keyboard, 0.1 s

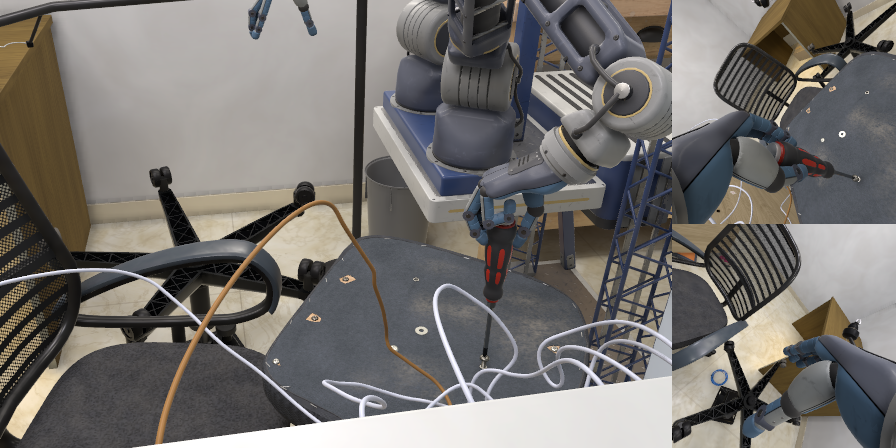R -89 337 1220, 0 100 0, -98 0 -18, 81, tips 13 -10 103, 18 89 104, 3 90 105, -11 90 102. L 193 426 690, -5 100 1, 95 5 -29, 21, tips 12 -20 104, 19 -53 105, 5 -55 105, -8 -36 47. Camera 1289, 0 51 86, 100 -1 0

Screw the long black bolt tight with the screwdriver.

L> s1 q13 x15 thumb -2 0 0
